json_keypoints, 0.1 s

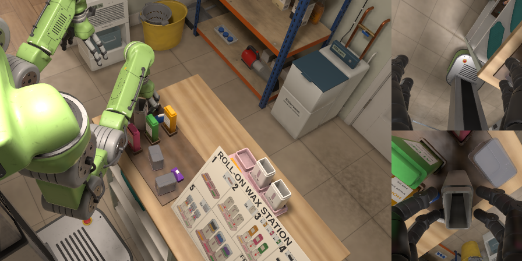R 452 85 104, 0 0 -100, -67 74 0, 51, tips 18 -33 147, 18 34 146, -18 33 146, -18 -33 146. L 392 348 195, 0 0 -100, 42 -91 0, 126, tips 18 74 147, 18 -74 147, -18 -74 147, -18 74 147. Base. Camera 14 -590 1133, 42 38 -82, 77 -63 10
{"right": {"points": [451.4, 85.5, 224.3, 475.2, 58.9, 104.4, 427.8, 111.5, 104.2], "thumb": [18.5, -33.1, 146.7], "index": [18.4, 33.7, 146.5], "middle": [-18.4, 32.7, 146.1], "ring": [-18.4, -32.8, 146.1]}, "left": {"points": [392.1, 348.3, 314.8, 423.3, 282.2, 194.8, 361.2, 414.5, 194.8], "thumb": [18.4, 74.0, 146.6], "index": [18.4, -74.1, 146.5], "middle": [-18.4, -74.1, 146.5], "ring": [-18.4, 74.1, 146.5]}, "base": [0.0, 0.0, 0.000]}

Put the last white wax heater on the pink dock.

{"right": {"points": [451.4, 85.6, 224.3, 468.3, 66.5, 104.4, 434.7, 103.9, 104.2], "thumb": [18.5, -21.2, 146.8], "index": [18.4, 22.4, 146.5], "middle": [-18.4, 22.1, 146.7], "ring": [-18.4, -22.1, 146.7]}, "left": {"points": [392.1, 348.3, 314.8, 423.1, 282.3, 194.7, 361.1, 414.5, 194.8]}, "base": [-0.1, -0.1, 0.000]}
